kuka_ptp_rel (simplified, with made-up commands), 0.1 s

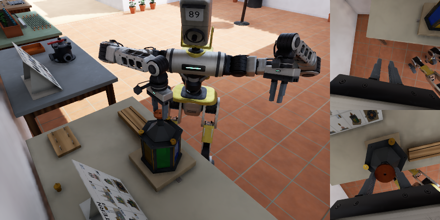R joints 119 29 -99 94 -64 94 104, 429 -97 319, 0 1 -100, -65 -76 0, 53. L joints 136 80 -92 121 -75 106 -3, 347 340 388, 39 0 -92, -65 -71 -27, 20. Torso joints 356. Base. Camera 1100 78 873, -77 -18 -62, -21 98 -1

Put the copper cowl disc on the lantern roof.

R: PTP_REL {A1 -0.16, A2 0.11, A3 -0.08, A4 0.19, A5 -0.17, A6 -0.18, A7 0.03}
R: GRIP(42.9)
